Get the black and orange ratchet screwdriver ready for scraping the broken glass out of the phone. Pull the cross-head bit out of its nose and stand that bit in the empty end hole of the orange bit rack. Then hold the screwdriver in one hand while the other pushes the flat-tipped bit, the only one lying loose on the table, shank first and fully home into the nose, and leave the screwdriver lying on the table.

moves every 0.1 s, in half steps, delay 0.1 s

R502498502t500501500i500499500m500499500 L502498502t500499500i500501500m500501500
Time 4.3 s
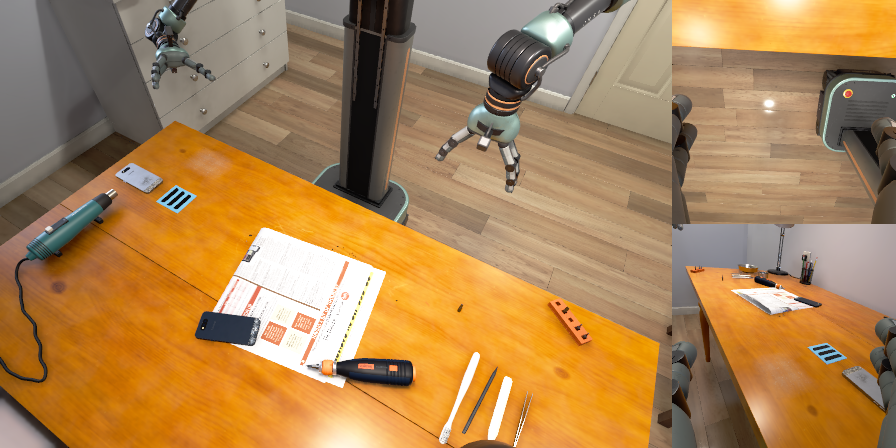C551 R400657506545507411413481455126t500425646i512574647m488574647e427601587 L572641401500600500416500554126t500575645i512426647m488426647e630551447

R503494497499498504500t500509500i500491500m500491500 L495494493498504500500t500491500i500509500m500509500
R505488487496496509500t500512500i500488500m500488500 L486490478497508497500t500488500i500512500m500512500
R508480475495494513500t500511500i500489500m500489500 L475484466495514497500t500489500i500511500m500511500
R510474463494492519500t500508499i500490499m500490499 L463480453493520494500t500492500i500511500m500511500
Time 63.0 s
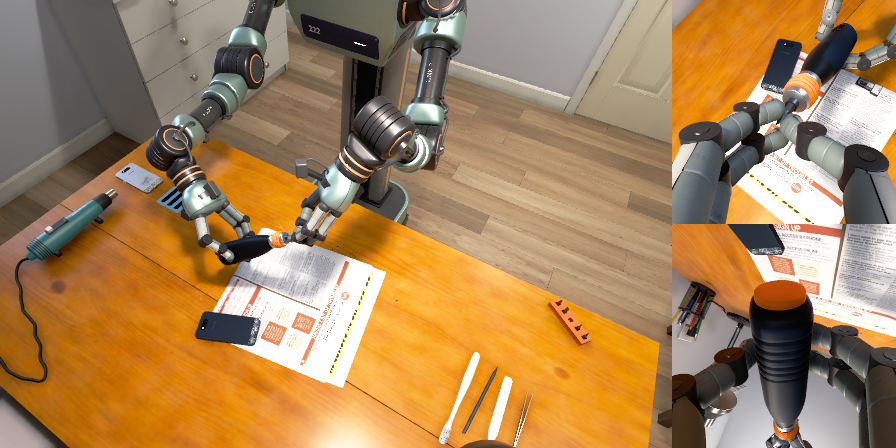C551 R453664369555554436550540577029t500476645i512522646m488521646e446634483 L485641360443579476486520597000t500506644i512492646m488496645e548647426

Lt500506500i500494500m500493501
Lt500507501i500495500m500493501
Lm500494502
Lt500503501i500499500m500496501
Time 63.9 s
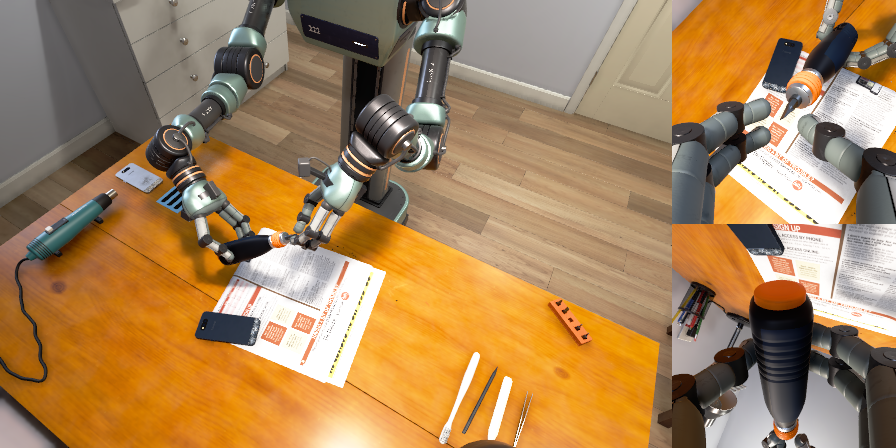C551 R453664369555553436550540577029t500476645i512522646m488521646e446634483 L488639360443579476486520597026t500522646i512479647m488480646e551645424

R498496508501504496500 L527474498502496500500t500506500i500494500m500493500
R495496515506510491500 L498488510506492501500t500514500i500486499m500486500
R489496520512514484500 L469500520512488503500t500518500i500481499m500482500
R485494523515518481500 L457506525516484504500i500485500m500486500
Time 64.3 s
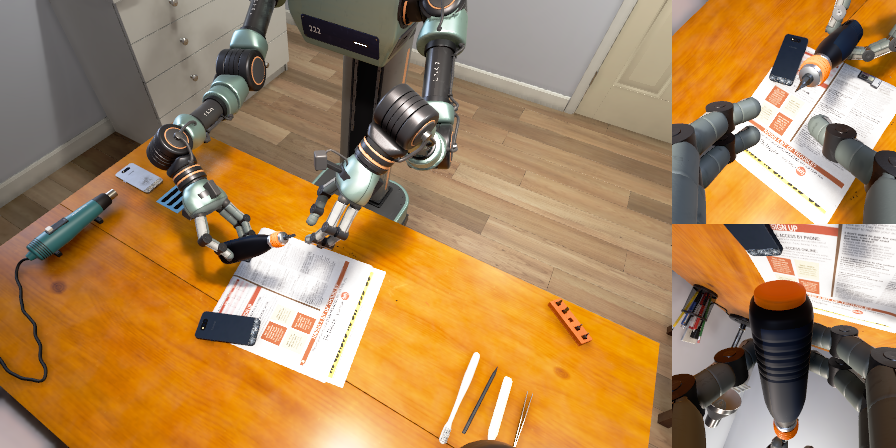C551 R452664370554553435556535575029t500476645i512522646m488521646e446638484 L491635360444579476482516597046t500532645i512470647m488469647e551644423

R484494525517522477500 L455508527518482502500
R486496526517522477500 L455510527518482502500
R486496526517522477500 L455508527516482504500
R484496525517522477500 L457508527518482504500
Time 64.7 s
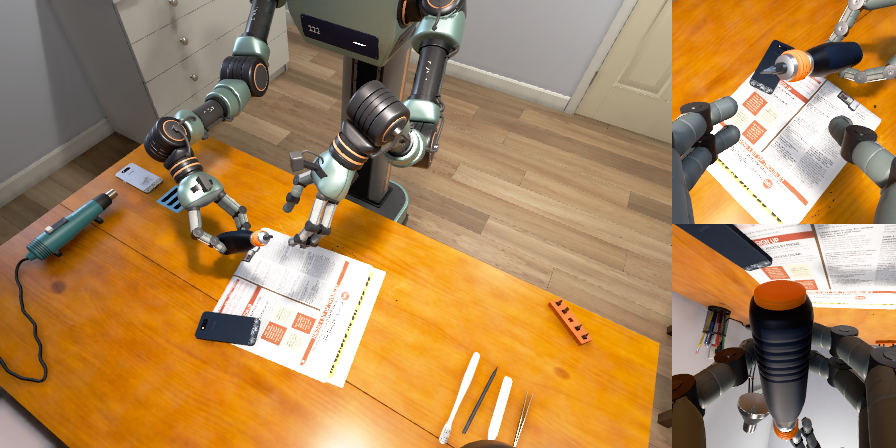C551 R448664376552553433573512567029t500476645i512522646m488521646e447645488 L480638365445581480467502594067t500543645i512458647m488459647e541645427

R484494525517522477500 L457508527518482502500
R484494525517520477500 L455508525518482502500
R484496525517520477500 L455508525516484504500
R484496525517522477500 L455510525516482504500
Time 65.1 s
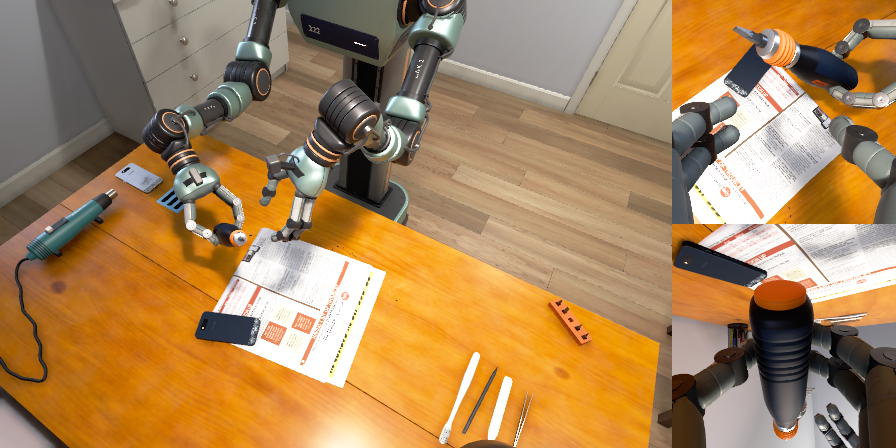C551 R445663380551553432582493556029t500476645i512522646m488521646e447649491 L471640370446582483456490589067t500543645i512458647m488459647e533645431

R486494524517522477500 L457510527518482504500
R486494524517522477500 L457508527518482504500
R486496526519522478500 L457508525518482502500
R485496523517522479500 L457508525518484502500
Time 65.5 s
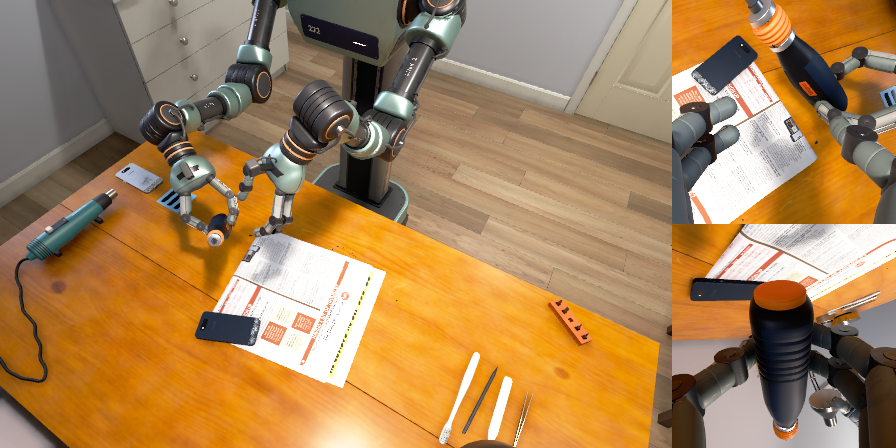C551 R442663385548555431588472539029t500476645i512522646m488521646e447653494 L461642375446583487445477580067t500543645i512458647m488459647e525645435

R485496523517522479500 L457506525516484504500
R485494523517522477500 L457508525518482504500
R486494524517520477500 L457508525518482504500
R486496524517520477500 L457508525516482504500
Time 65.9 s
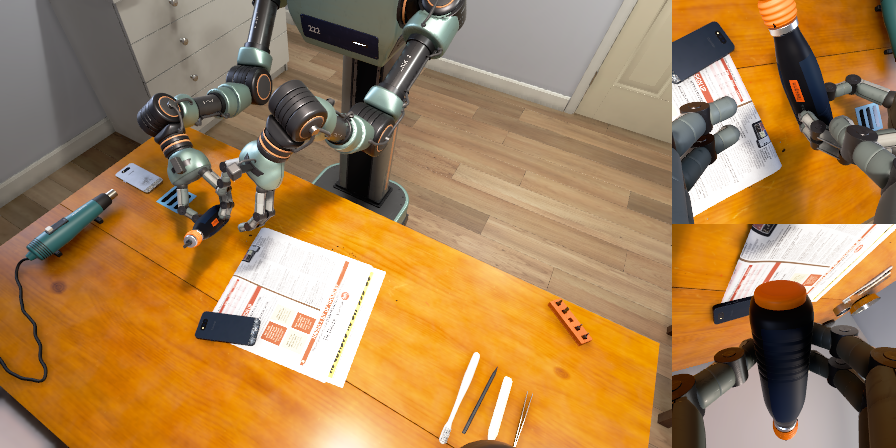C551 R438663389546556431586453519029t500476645i512522646m488521646e446656497 L452645380446583491436465568067t500543645i512458647m488459647e519644439

R487494522515520479500 L459508526516482504500
R487494520514518483500 L460508524516484504500
R492496517511514486500 L467506521514486501500
R495498511508510490500 L476504517512490503500
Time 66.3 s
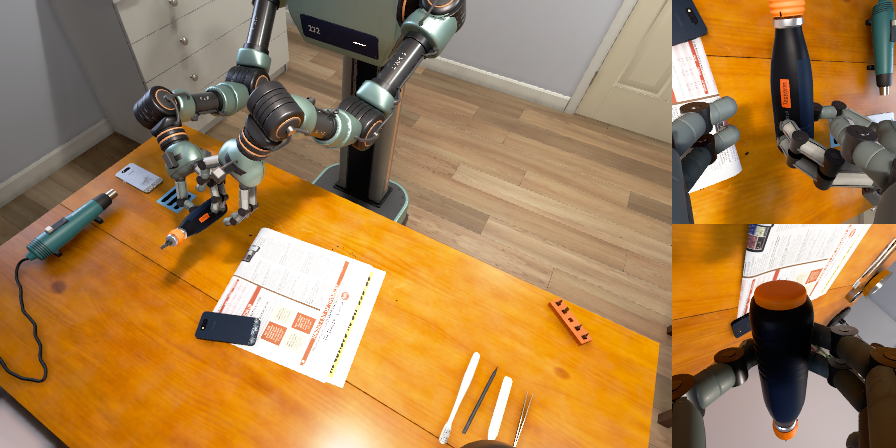C551 R435662394544558431580439500029t500476645i512522646m488521646e445657499 L443647385445583494429457555067t500543645i512458647m488459647e514642442

R496496507503506495500 L485502511506494501500
L495500505502496500500
R501496504500500500500
hold
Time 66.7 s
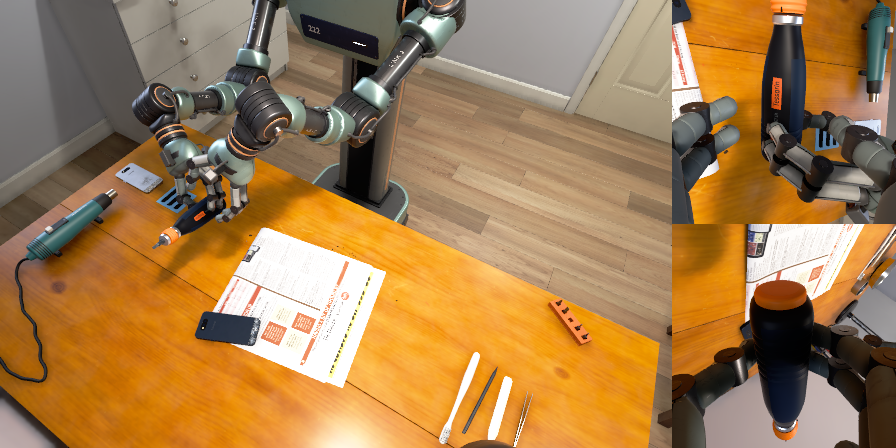C551 R434662395544558431577436496029t500476645i512522646m488521646e445658500 L440648387445583495426454550067t500543645i512458647m488459647e513642443

hold
hold
hold
R500498498 L504498501
hold
